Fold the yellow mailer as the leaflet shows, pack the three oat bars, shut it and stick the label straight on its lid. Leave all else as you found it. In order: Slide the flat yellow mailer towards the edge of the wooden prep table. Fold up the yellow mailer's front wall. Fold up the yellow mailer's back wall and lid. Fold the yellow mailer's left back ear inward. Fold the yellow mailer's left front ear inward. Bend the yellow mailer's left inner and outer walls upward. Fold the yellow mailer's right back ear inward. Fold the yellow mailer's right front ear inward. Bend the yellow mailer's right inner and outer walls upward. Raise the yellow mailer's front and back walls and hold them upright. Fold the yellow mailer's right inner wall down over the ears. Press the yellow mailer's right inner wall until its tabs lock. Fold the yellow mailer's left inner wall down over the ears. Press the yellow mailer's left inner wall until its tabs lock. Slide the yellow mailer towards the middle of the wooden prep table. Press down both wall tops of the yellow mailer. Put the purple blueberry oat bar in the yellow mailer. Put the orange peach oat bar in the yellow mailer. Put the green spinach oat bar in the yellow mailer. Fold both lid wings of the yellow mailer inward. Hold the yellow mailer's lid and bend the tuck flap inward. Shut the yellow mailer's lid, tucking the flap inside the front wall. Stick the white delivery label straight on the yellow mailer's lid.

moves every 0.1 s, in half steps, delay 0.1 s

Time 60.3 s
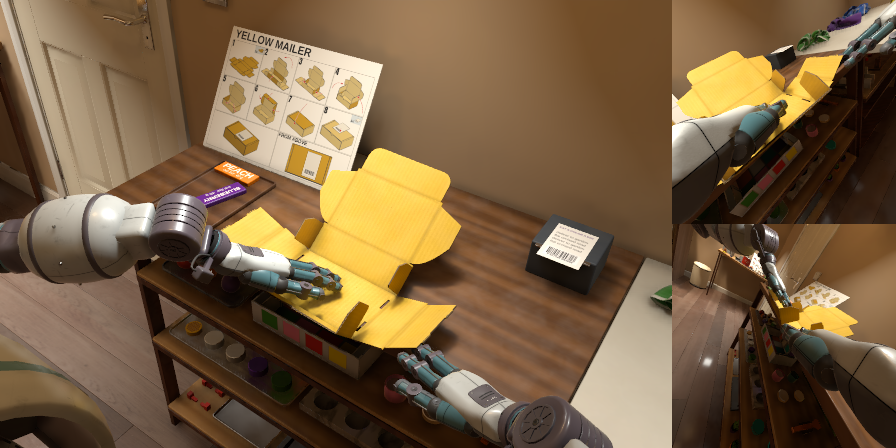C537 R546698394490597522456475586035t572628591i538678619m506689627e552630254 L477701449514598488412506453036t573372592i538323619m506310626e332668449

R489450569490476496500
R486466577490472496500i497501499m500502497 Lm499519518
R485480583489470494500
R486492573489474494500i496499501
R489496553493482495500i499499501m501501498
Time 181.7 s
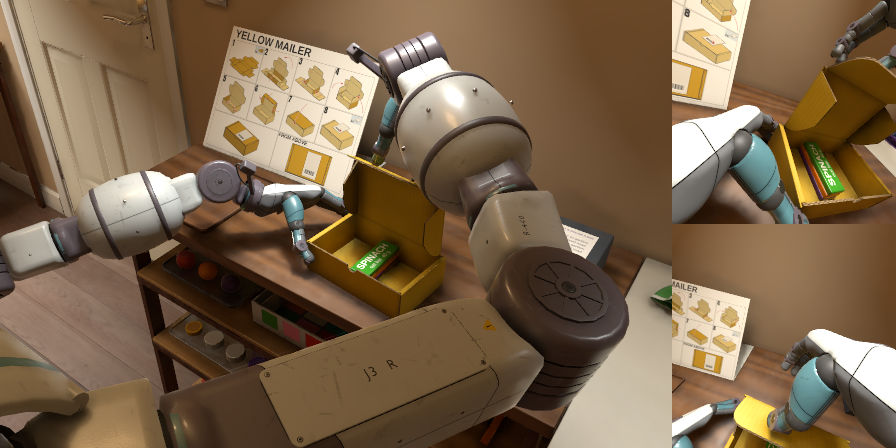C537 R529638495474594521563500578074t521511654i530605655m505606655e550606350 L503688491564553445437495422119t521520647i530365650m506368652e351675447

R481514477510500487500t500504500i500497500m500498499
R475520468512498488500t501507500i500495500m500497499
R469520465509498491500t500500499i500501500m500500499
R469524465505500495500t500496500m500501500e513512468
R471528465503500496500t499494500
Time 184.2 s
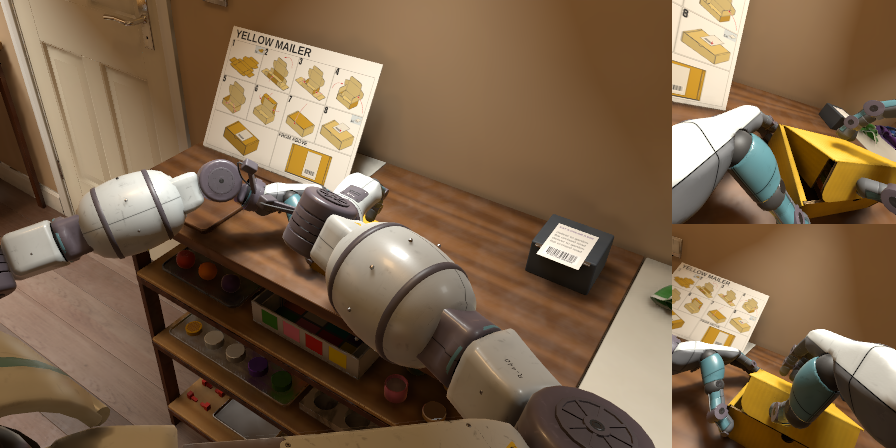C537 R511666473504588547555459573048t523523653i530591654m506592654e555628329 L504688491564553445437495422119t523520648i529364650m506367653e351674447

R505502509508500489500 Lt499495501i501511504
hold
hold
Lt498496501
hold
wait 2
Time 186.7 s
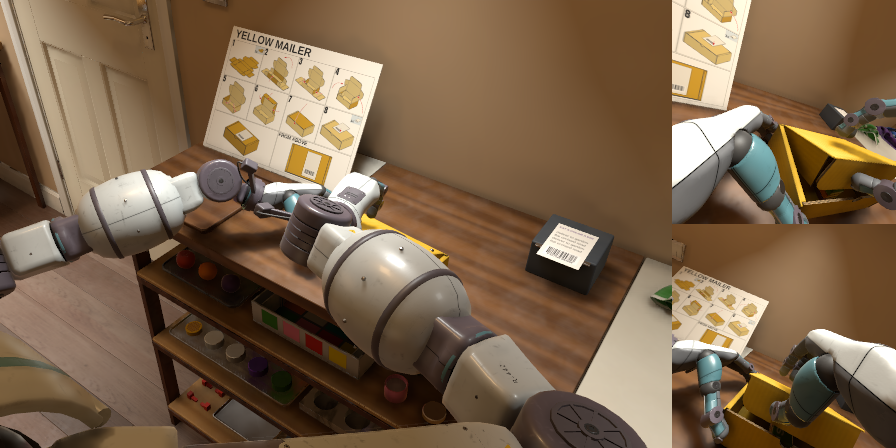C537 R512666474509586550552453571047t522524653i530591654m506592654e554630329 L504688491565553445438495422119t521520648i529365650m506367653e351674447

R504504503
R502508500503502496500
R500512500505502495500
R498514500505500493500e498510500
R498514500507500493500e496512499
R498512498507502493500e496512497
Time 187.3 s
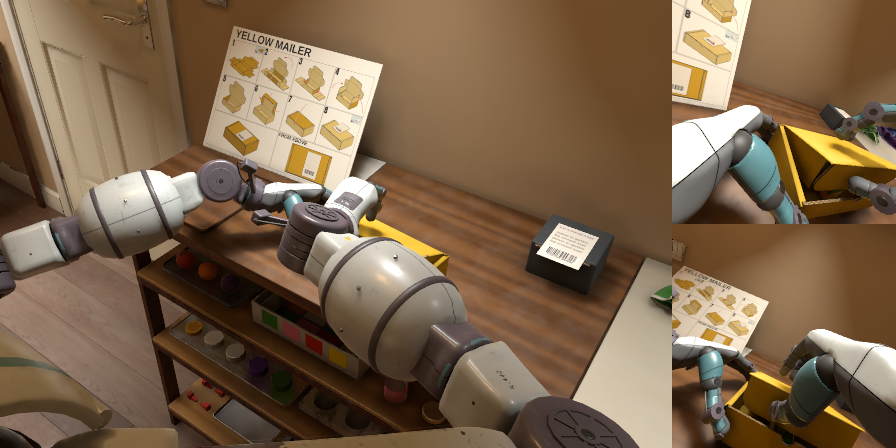C537 R511668474512584552551449570047t523524653i530591654m506592654e554633328 L504688491565553445438495422119t521520648i529365650m506367653e351674447

R498512498505502495500e496512499
R498512500505502495500 Lt500496501i501512504
R498514500
R500512500503500496500
R500512498
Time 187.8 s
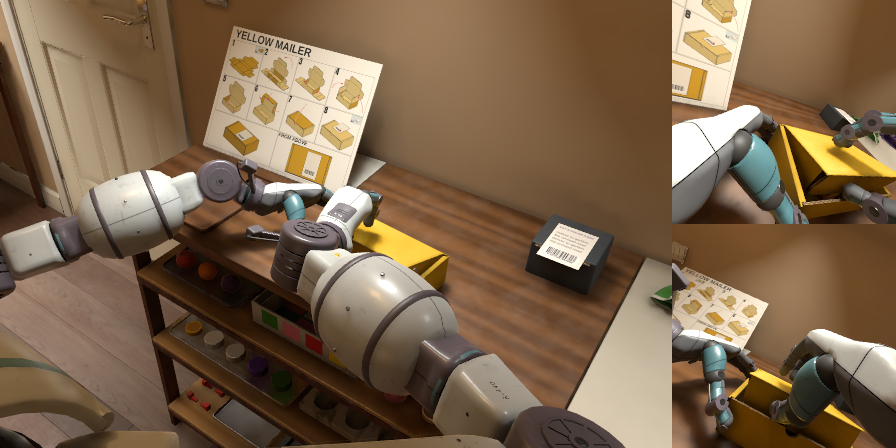C537 R510671473515582555550445567046t522525653i530591654m506592654e553635328 L504688491565553445438495422119t521520648i530365650m506367653e351674447

R498510498500500502500
R498506498495500505500
R498504498493500507500 L500500498
R498502498492500511500
R499502496492500513500t499496501i500501501m500500501
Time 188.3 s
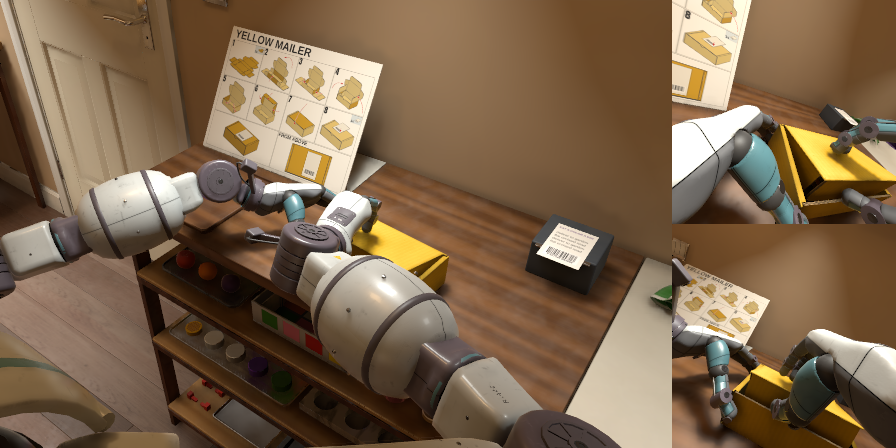C537 R510672472512584552552450569043t522528653i530591654m506592654e553635327 L504688491565553445438495422119t521520648i530365650m506367653e351675447

R499500496492500515500t499494501i500502501m500501501
R497500495492500513500t498490501i500504501m500503501e506484501 Li500513504
R495500495492500509500t499495500i500499500m500499500
R495502495495500505500t500499500i500500499m500499500
R495506493t500503500i500497500m500499500 Lt501495501m499504500
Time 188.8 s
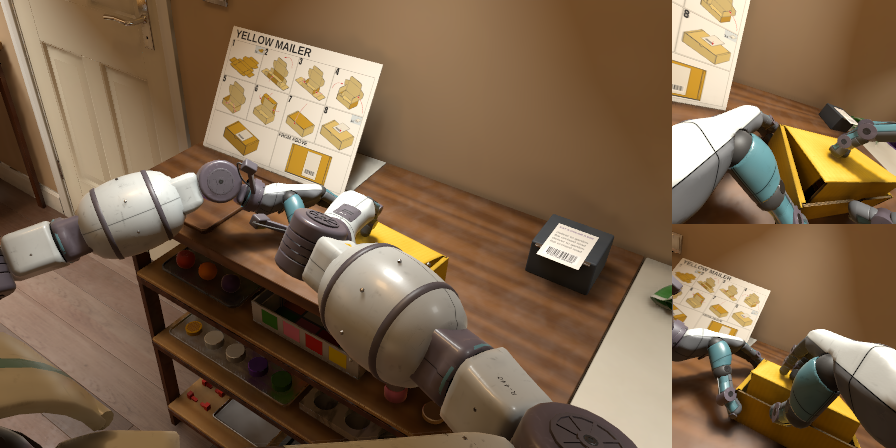C537 R508673470503589546557461572053t521521654i530593655m506595655e554632327 L504688491565553445437495422119t521521647i530366651m506367653e351675447

R493508493500498498500t500505500i500497500
R493510493503498494500t500505499m500497499
R493512493505500495500t501506499i500496499
R493514493503500496500
R495512495
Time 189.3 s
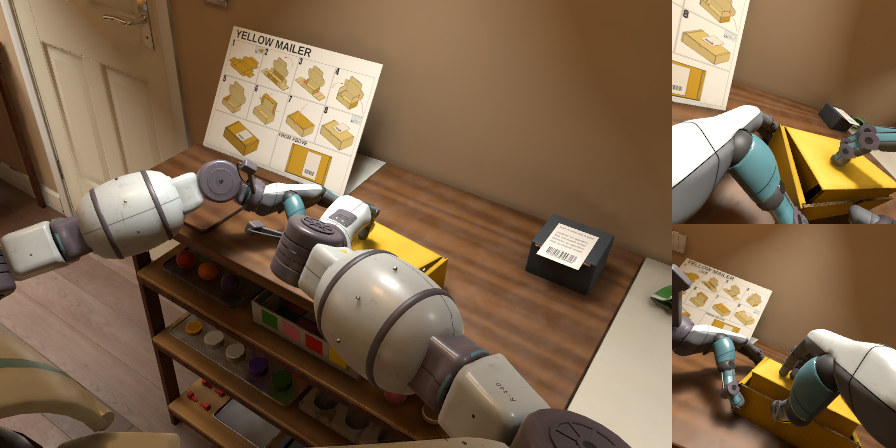C537 R507675468505588548555457572044t522527653i530588654m506596655e554635326 L504688491564553445437496422119t521521647i530367651m505368653e351675447

R496510497496500501500t500501500
R496512497491498505500
R498512498489498506500
R498514498489498508500 Lt502494502i499512504m500503501
R498516498488500510500t500503500i500498500m500493499
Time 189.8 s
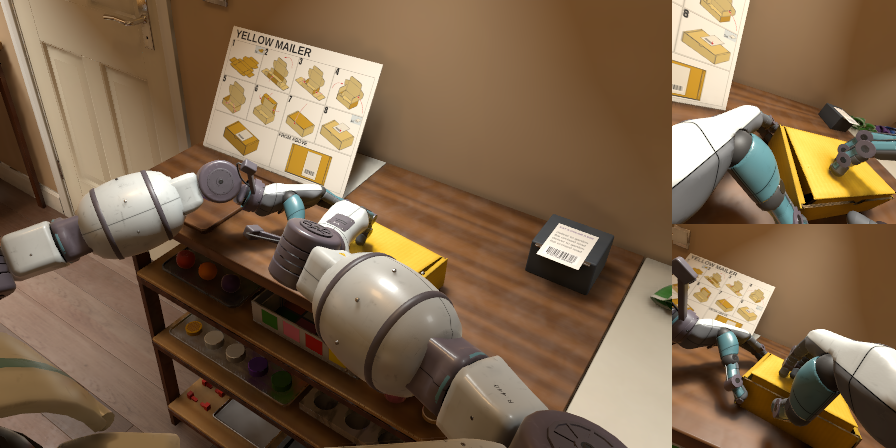C537 R506677467503590543555462574043t522529653i530587654m506598655e554634327 L504688491564553445437495422119t520521647i530367651m505368653e351675447

R498518500491500509500t500504499m500492499e501490504
R498518500t500504499i500497499m500491499 Lt503493501i500511503
R500516500495500503500t500505499i500496499m500492499
R498520498t500504499m500492499
R498524498t500504499i500497500
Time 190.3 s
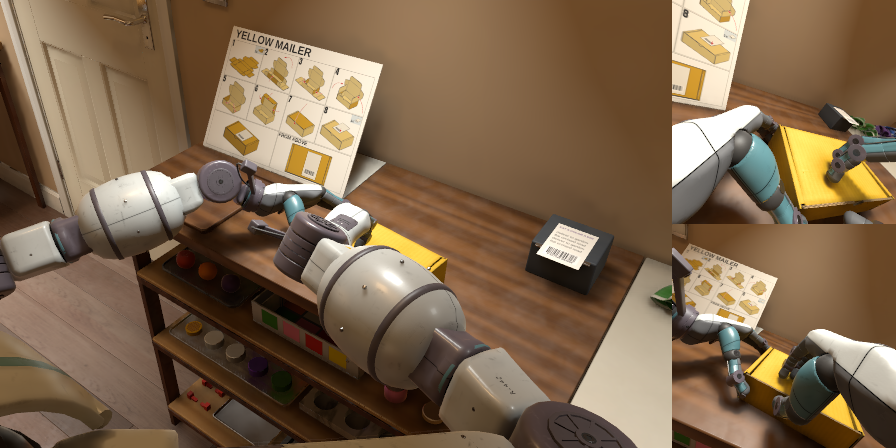C537 R506679467499592539556468576035t522534652i530583653m506596654e554632328 L504688491564553445437496422119t520521646i529367651m505368653e351675447

R500500500500500500500t500504500i500497500m500491500 L500500500500500500500
R500500500497500504500t500504500i500497500m500491500
R500502500t500505499i500496499m500491499
Rt500506499i500495499m500493499
Rm500492499
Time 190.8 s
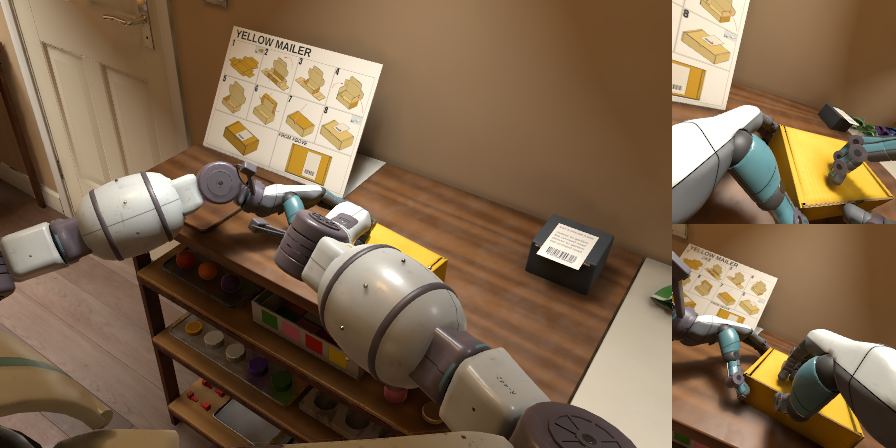C537 R506678467499592539556468576024t522540651i530578653m506590654e554632327 L504688491565553445437496422119t521521646i529367651m505368653e351675447

Rt500502500i500498500m500493499
Rt500498501i500502501m500495500
R498494498t500496501
R498478498497500504500t500497501i500502501
R500460500t500500501i500500501m500497500e505474505
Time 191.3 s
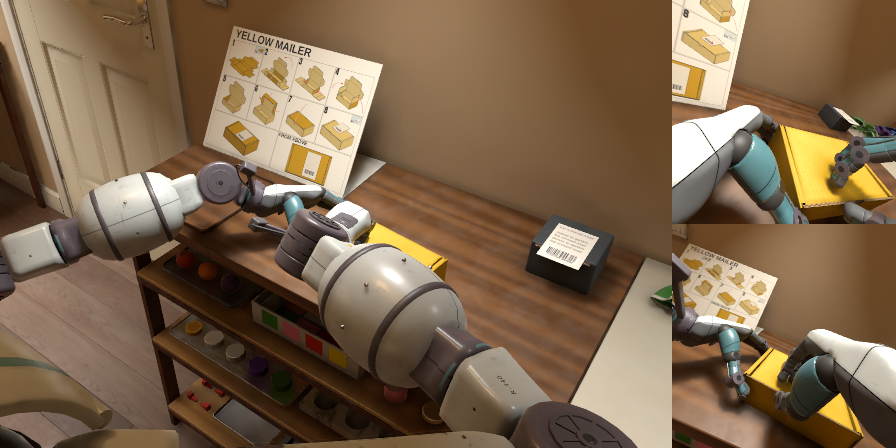C537 R506677467499592539556469576021t522539652i530577653m506584654e554632327 L504688491565553445437496422119t522521646i529367651m506368653e351675447

R500450502t500502500i500499500m500498500e507470505 L500502500
R500462500t499497501i500502501m500500501e505478505 Lt500493503m500502500
R500486500t499497501m500497501
R502496500t500502500i500499500m500499500
Rt500499500i500501500
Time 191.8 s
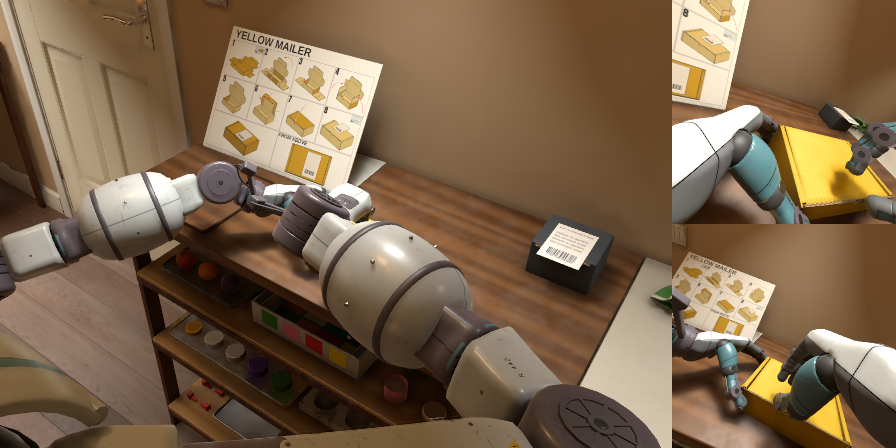C537 R506669467497592538557470577023t521537653i530579654m506582655e556627328 L504688491565553445437496422119t522521647i529367651m506368653e351675447

R515500496500500498500m500499499 Lt501496501i500506502m500502500
R553496488503502492500m500499500 Lt500499500i500501501m500501500
R588490480504504488500e519482446 Lt500501499i500501500m500500499
R603488476504504488500e522474439 Lt500501499i500501500m500499500
R603486476504504488500e517480442 L498498500t500501499i500501499m500499499
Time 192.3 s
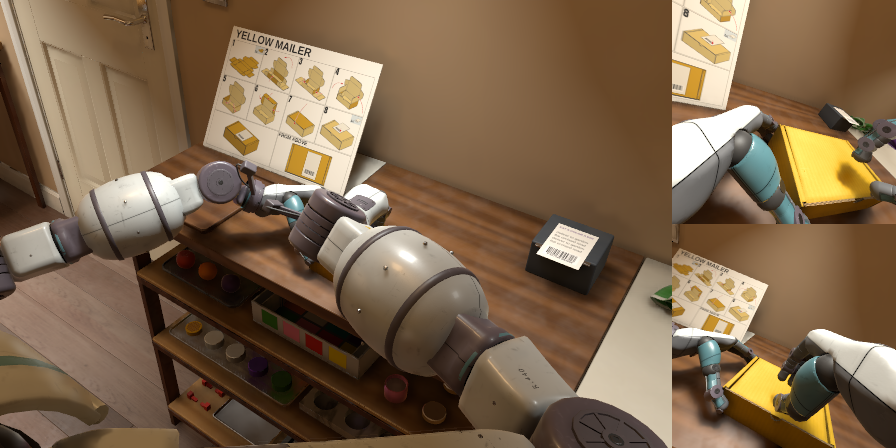C537 R519667464504592540556465575023t521536653i530580654m506580654e559624319 L504688491565553445437496422119t522522646i529364650m506367652e351675447

R601488478504504488500e515486444 L491494505t499501499i500499499m500498499
R601486480504502486500e513484445 L486482514t500504497i500496497m500496497
R601488478504504486500e511484447 L478474521t505509495i500490494m500489493
R601488478504504486500e508486451 L474462524t500506497m500489493
R601488478504504488500e505488454 L474450522t499503498
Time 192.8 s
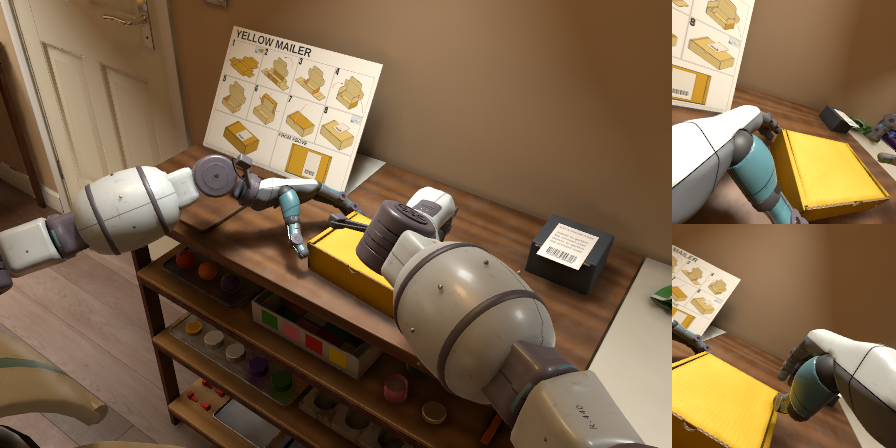C537 R547664458516589543554456572023t521536653i530580654m506580654e562620305 L500684494565553445437496422119t525529643i529358645m506359647e348672449

R601488478504504486500e505488456 L479440517502502500500t497496502i500503502m500504503
R601488478504504486500e505490458 L489434508506508501500t498495503m500505503
R601490478504504486500e504490462 L497444504510514502500t499495503i500504503m500505503
R603488478506504487500e501492466 L510460504516522503500t500496503i501504503m500504503
R595490479506504489500 L514480500520526503500m500504503
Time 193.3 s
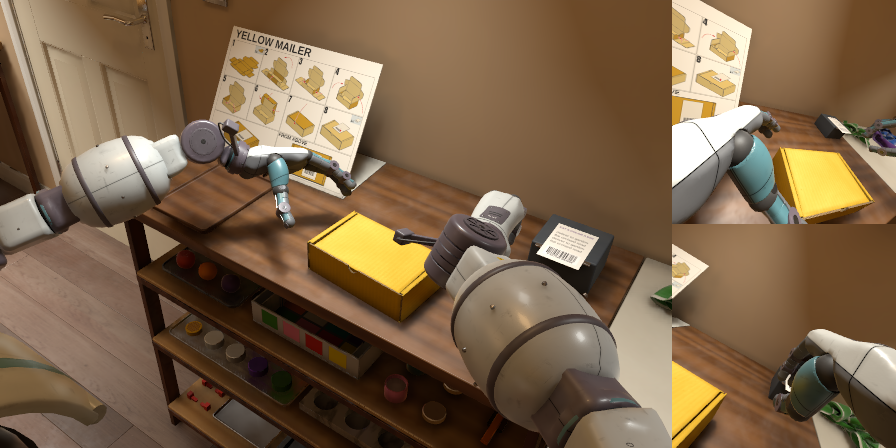C537 R574660452528585545550447569023t521536653i530580654m506580654e563617294 L497669497560557444432500427119t521526645i529359647m506360648e349665454

R578494482504502490500 L516486499522528504500t500498501i500504503m500504503
R555496489501502492500 L516486501524530504500t500498501i500504503m500505503
R527496494 L516484501524530504500t500497502i500505503m500505503
R506498499 L514486500522528504500t500496503i500506504m500505503
L514486498522528504500t500495503i500506503m500505502
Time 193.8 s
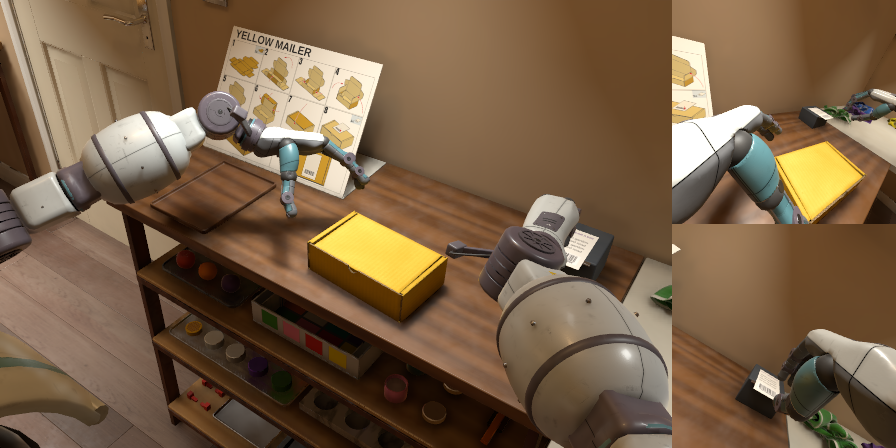C537 R590659449533582546548443567023t521536653i530580654m506580654e563617291 L500665497543570443415511449119t521522648i530366651m506367653e360659459

L514484498524528504500t500494503i500505502m500505501
L514486498524528504500t500494503i500505502m500505501
L514486498522528504500t500495502i500504501m500505500
L514486498522530504500t500494502m500505500
L514486498524530504500t500494502i500505501m500504500
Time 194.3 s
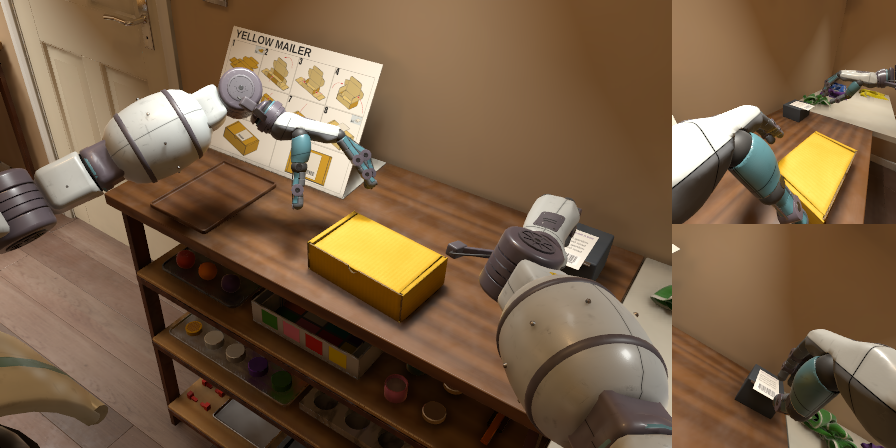C537 R590659449534582546548443566023t521536653i530580654m506580654e563617291 L503662496527583450404516476119t521514652i530374654m506374655e371651462

L516486499524528504500t500493501i500506500m500505500
L514486498524528504500t500494501m500505500
L515486496524528504500t500496500i500503500m500505500
L513486496524528504500t500496500i500504500m500505500
L515486496522528504500t500496500i500505500m500505500
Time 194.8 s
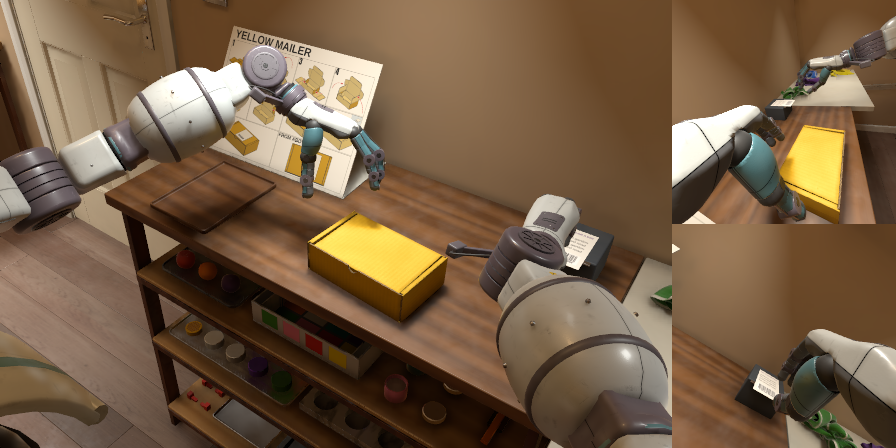C537 R590659449534582546548443566023t521536653i530580654m506580654e563617291 L506659496513593465401516506104t521505653i530380655m506382655e382642465

L515486496522528504500t500496500m500505500
L512488498524528504500t500496500i500504500m500505500
L513486496524530504500t500496500i500504500m500505500
L513488496524530504500t500496500i500504500m500505500e532462505
L513486496522528504500t500497500i500504500m500505500
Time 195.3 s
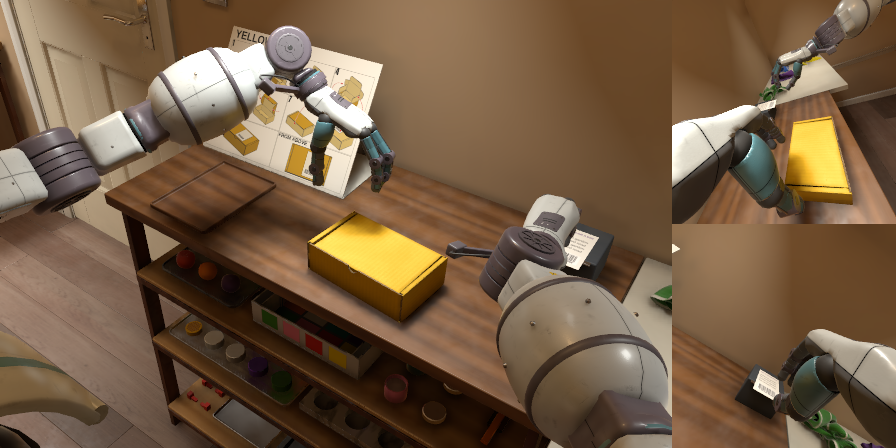C537 R590659449534582546548443566023t521536653i530580654m506580654e563617291 L509656496503599483407508535089t521498654i530388655m506389654e392633466

L512488498522528504500t500497500i500504500m500505500
L511490498520524503500t500497500i500504500m500505500
L507494497t500497500i500504500m500505500
L502498498504504501500t500497500i500504500m500505500
Lt500496500i500505500m500505500
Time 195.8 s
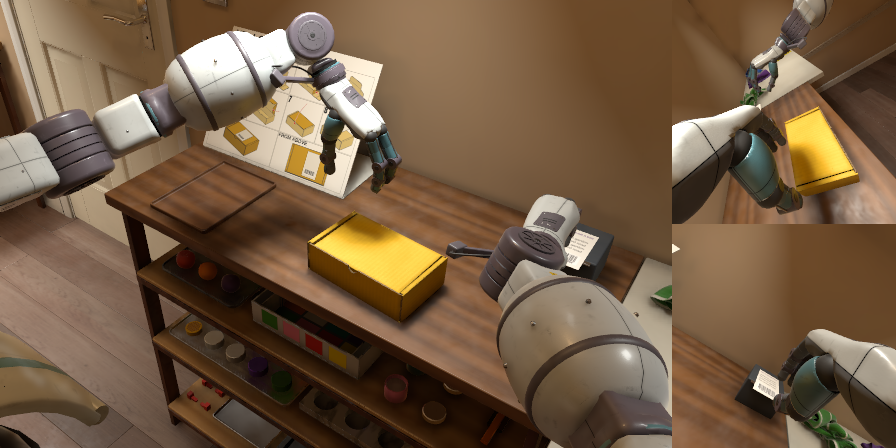C537 R590659449534582546548443566023t521536653i530580654m506580654e563617291 L512654496499600499415500552078t521494654i530394655m506397655e396628466

Li500505500m500505500
Lt500496500i500505500m500505500
Lt500496500i500505500m500505500
R500498498 Lt500496500i500505500m500505500
L498498498t500496500i500505500m500505500
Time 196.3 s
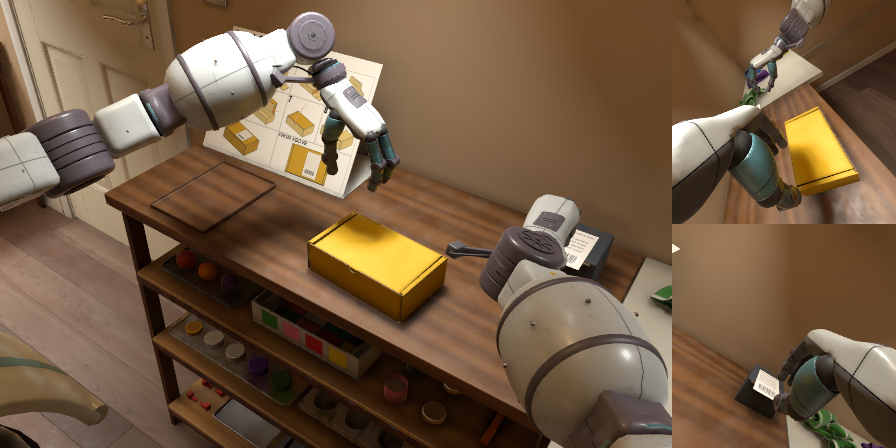C537 R590659449534582546548443566023t521536653i530580654m506580654e563617290 L512654496499600499415500553065t521489654i529401655m506405655e397628466

Lt500496500i500505500m500505500
L500500500t500495500i500505500m500505500
Lt500495500i500505500m500505500
Lt500495500i500505500m500505500
Lt500495500i500506500m500505500
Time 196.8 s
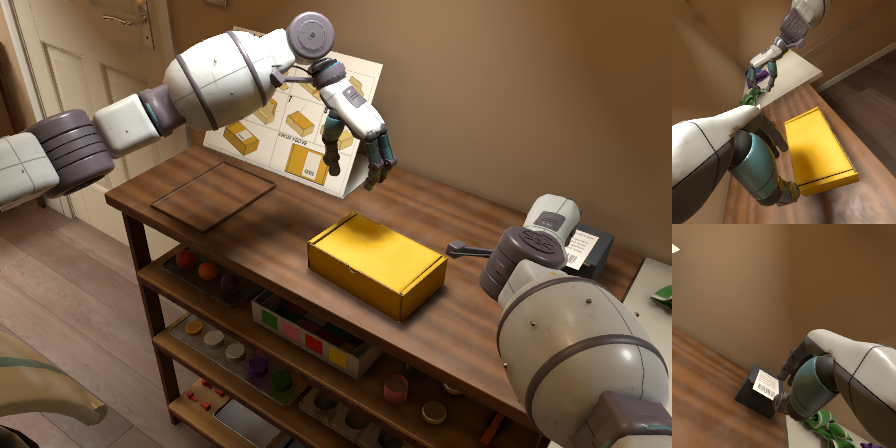C537 R590658448534582546548443566023t521536653i530580654m506580654e563617290 L512654496499600499415500553051t522482654i529409655m506412655e396628466

Lt500495500i500506500m500505500
Lt500494500i500506500m500505500
Lt500494500i500506500m500505500
Lt500494500i500506500m500505500
Lt500494500i501506500m500505500
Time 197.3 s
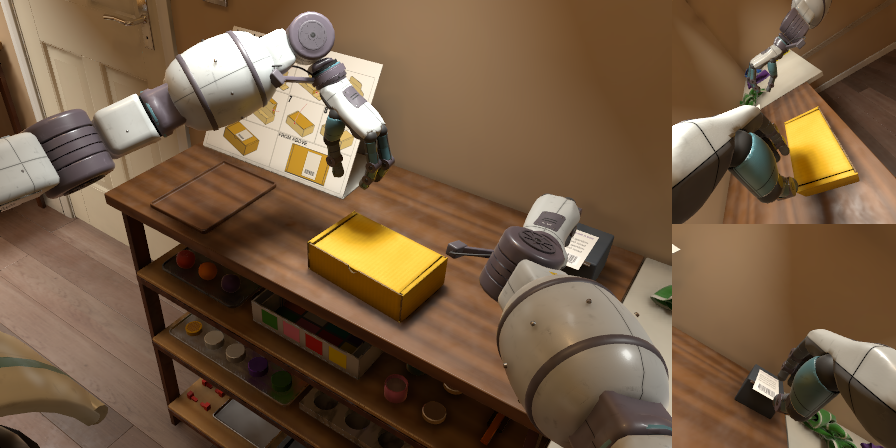C537 R590658448534582546548443566023t521536653i530580654m506580654e563617290 L512654496499600499415500553035t522474654i529418655m506420655e396628466

Lt500494500i501506500m499505500
Lt500494500i500506500m499505500
Lt500494500i500506500m500505500
Lt500494500i500506500m500506500
Lt500494500i500506500m500506500
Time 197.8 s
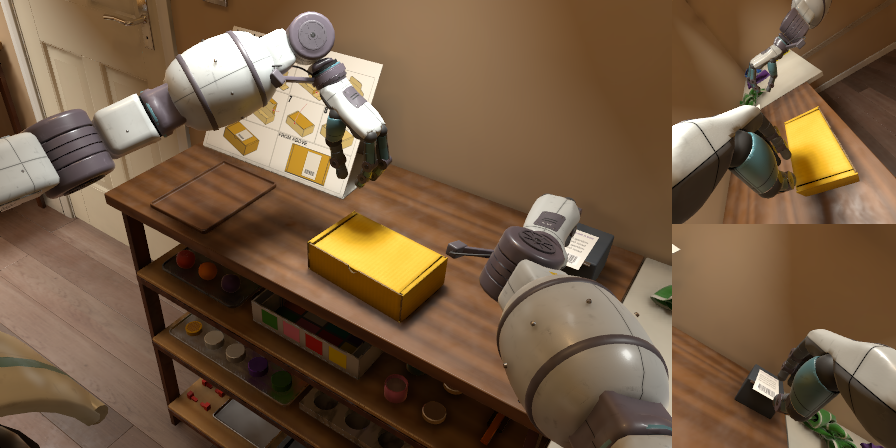C537 R590658448534582546548443566023t521536653i530580654m506580654e563617290 L512654496499600499415500553018t522466654i530427655m506428655e396628466

Lt499494500i500506500m500506500
Lt499494500i500506500m500505500
Lt500493500
R502508502505500497500 Lt500493499
R509530509516500490500 Lt500493499i500501499
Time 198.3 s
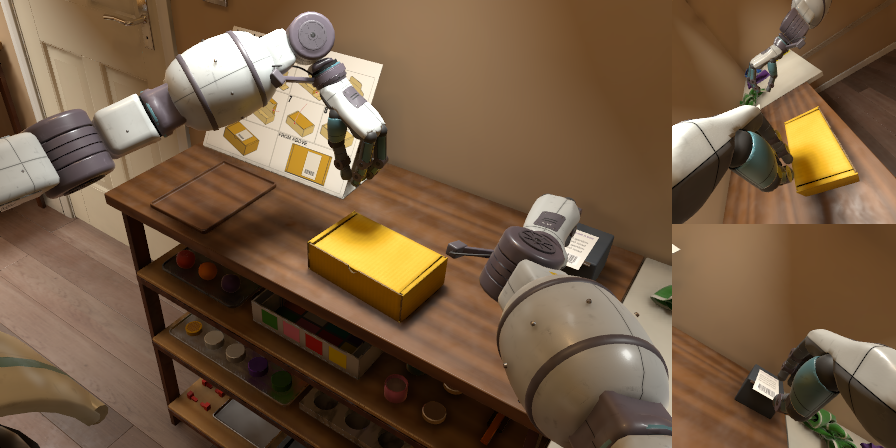C537 R590658449534582546548442566023t521536653i530580654m506580654e563617290 L512654496499600499415500553000t521456654i530435655m506435655e396628466

R516556515525500482500e485572504 Lt500494500
R519566517530502478500e478588509
R519564519530500478500 Lt500499499i500502499m500501499
R517554521525500482500 Lt500495498i499505499m500502499
R517546521521500485500 Lt501492497i499507498m500503499
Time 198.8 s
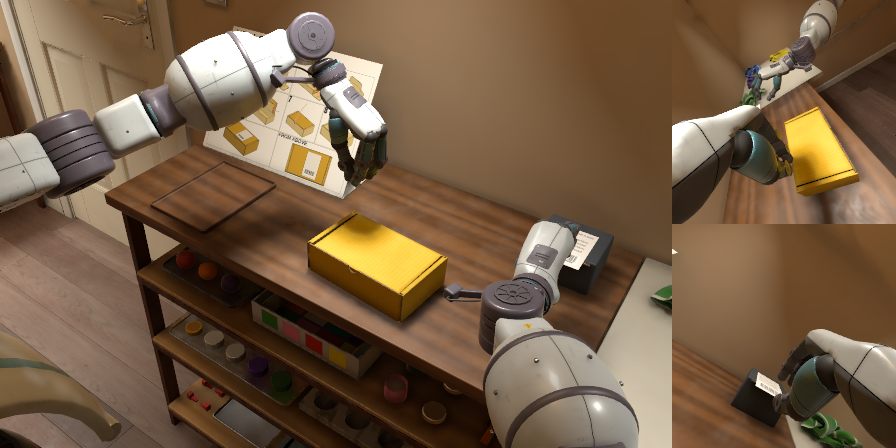C537 R595671453546563562537423551023t521536653i530580654m506580654e557638293 L512654496499600499415500553000t521451653i530435655m506436654e396628466

R517532523516500488500 Lt500497499i500503499m500501500
R517524523511500492500 Lm500499500
R519512523e491516529 Lm500499500
R519506523e497504530
R518498525e497502530
